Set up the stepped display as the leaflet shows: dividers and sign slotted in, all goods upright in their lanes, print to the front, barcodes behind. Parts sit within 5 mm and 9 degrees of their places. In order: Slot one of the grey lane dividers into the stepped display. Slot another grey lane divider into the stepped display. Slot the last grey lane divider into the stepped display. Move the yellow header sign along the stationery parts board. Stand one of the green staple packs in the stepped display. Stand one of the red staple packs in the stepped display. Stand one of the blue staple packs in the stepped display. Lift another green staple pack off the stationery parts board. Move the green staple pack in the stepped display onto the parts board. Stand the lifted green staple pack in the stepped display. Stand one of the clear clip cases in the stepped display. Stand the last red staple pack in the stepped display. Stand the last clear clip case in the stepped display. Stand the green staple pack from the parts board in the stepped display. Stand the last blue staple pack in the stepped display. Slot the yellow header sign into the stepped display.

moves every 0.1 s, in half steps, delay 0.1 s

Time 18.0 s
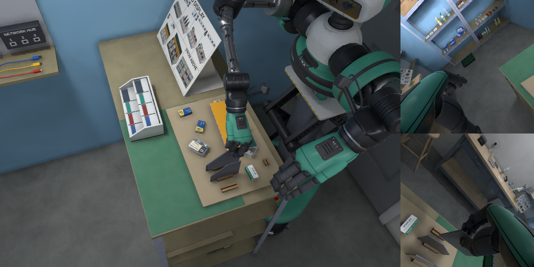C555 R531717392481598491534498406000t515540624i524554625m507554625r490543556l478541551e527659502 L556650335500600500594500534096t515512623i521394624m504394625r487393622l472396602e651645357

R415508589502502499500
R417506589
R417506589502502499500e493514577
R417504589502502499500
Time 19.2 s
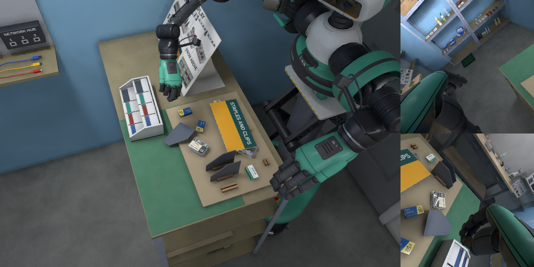C555 R478720449481598492530498405000t515543623i523552624m507552624r490543556l478542551e524671543 L556650335500600500594500534096t515512623i521394624m504394625r487393622l472396602e651644357

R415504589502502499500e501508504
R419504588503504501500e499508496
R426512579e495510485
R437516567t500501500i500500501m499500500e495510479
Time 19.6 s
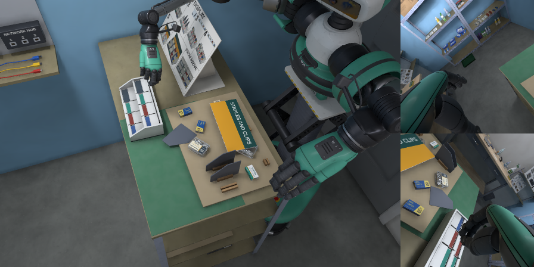C555 R460721468481598493529499404000t515543623i523552624m507552624r490543556l478542551e524673545 L556650335500600500594500534096t515512623i521394624m504394625r487393622l472396602e651645357

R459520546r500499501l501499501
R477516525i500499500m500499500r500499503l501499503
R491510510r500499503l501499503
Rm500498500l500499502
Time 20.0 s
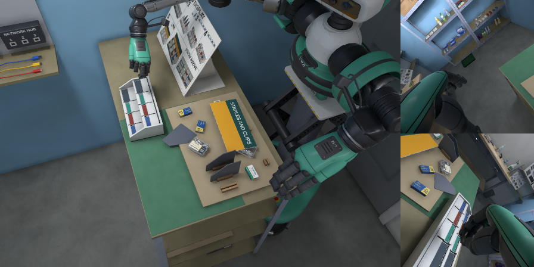C555 R450724478481598493529499404000t515543624i523553625m506552625r490542557l478541552e523675541 L556650335500600500594500534096t515512623i521394624m504394625r487393622l472396602e651645357

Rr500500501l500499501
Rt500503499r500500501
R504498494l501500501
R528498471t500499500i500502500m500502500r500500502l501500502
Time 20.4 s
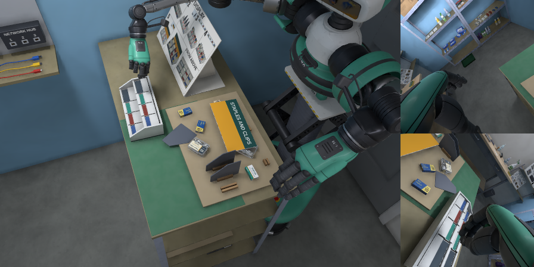C555 R450725478481598493529499404000t515542624i524552625m506551625r490542560l478540554e523676541 L556650335500600500594500534096t515512623i521394624m504394625r487393622l472396602e651645357

R558498443t500493500i500507500m500508500l500499504
R579498423497498499500t500489500i500511500m500511500r500500502l500499504e507492527
R588498414t500490500m500509500r500500502l500499504e506488517
R591498410497498499500r500500502l500500502e502488506
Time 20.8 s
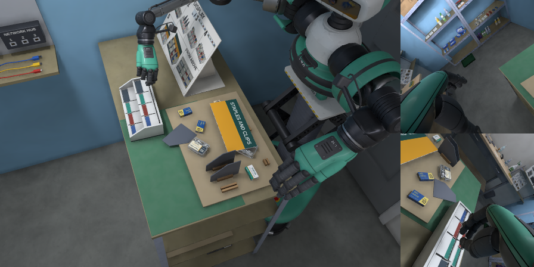C555 R460725468481598493529499404007t515537624i524559625m506558625r490542562l479539558e524675545 L556650335500600500594500534096t515512623i521394624m504394625r487393622l472396602e651645357

R589498411497498499500i500501500r500500502e498492494
R589498411497498499500e498488488
R589498411497498499500r500499501e494488477
R591498410497496499500r500499501e493486468
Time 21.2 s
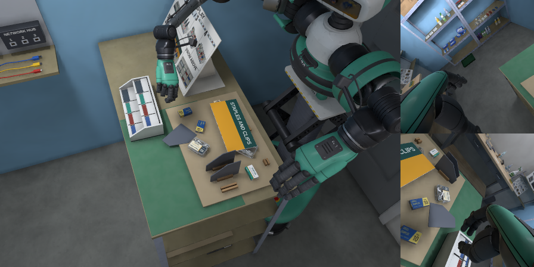C555 R479725449481598492530498405017t515531624i524563625m506563625r490542564l478539560e524672545 L556650335500600500594500534096t515512623i521394624m504394625r487393622l472396602e651645357

R592500412e492486460
R590496413497498499500r500499501e493480451
R590498413497498499500
R589498411
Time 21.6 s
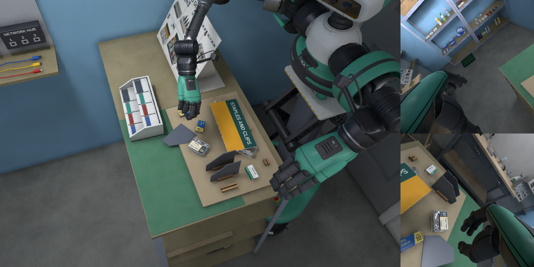C555 R498724430482598491532497405018t515531624i524563625m506563625r490540565l478539560e523669536 L556650335500600500594500534096t515512623i521394624m504394625r487393622l472396602e651644357

R592500412498498501500e498480429
R589498411497496499500e502480423
R588498414497496499500e507482419
R586496414e514480419
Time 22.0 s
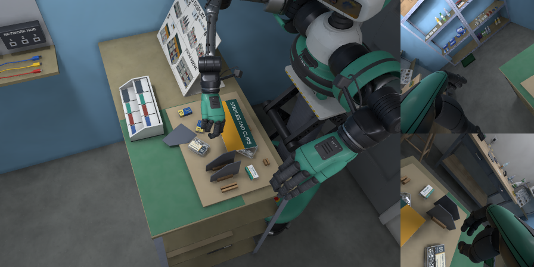C555 R517724411482598490533496406018t515531624i524563625m506563625r490540566l478539560e522665521 L556651335500600500594500534096t515512623i521394624m504394625r487393622l472396602e651645357

R583498422e518482419
R565498439497498499500e517486441
R541498460e513492464
R519496481e507496483
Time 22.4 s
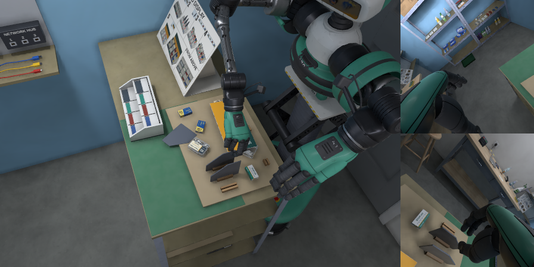C555 R534724395483598489534496406018t515531624i524563625m506563625r490540566l478539560e526661505 L556651335500600500594500534096t515512623i521394624m504394625r487393622l472396602e651645357

R505500496498500501500e501502496
hold
hold
hold
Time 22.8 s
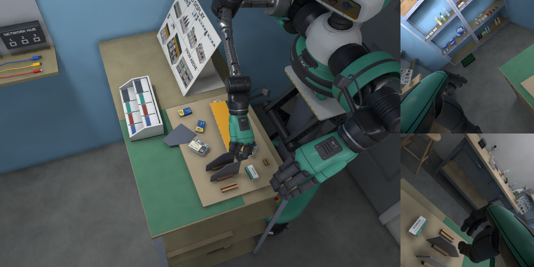C555 R536724392483598488534495406018t515531624i524563625m506563625r490540566l478539560e526661502 L556651335500600500594500534096t515512623i521394624m504394625r487393622l472396602e651645357

hold
R500522500
R497546499503500501500
R497558499504500501500
